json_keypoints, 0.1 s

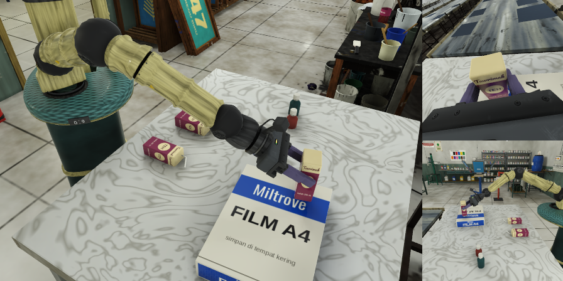R 627 567 155, 44 76 -47, 87 -50 0, 52. Camera 1076 218 679, -75 20 -63, 26 97 0
{"arm": {"points": [573.7, 475.3, 210.9, 595.7, 585.0, 154.6, 657.8, 549.1, 154.7]}}

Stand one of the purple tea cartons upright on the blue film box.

{"arm": {"points": [572.9, 475.6, 198.4, 599.3, 582.9, 142.2, 652.8, 552.0, 142.2]}}
